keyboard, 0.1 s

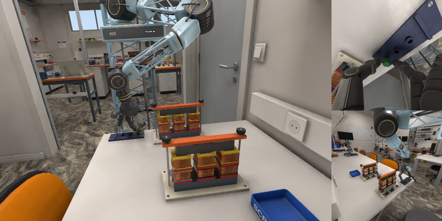R -171 389 822, 18 97 17, -72 1 69, 31, tips 0 -28 176, 30 125 157, 0 26 178, -30 124 157. Camera 430, -2 34 94, 100 6 0

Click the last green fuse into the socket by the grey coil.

> x1 thumb 0 3 0 middle 0 -2 1
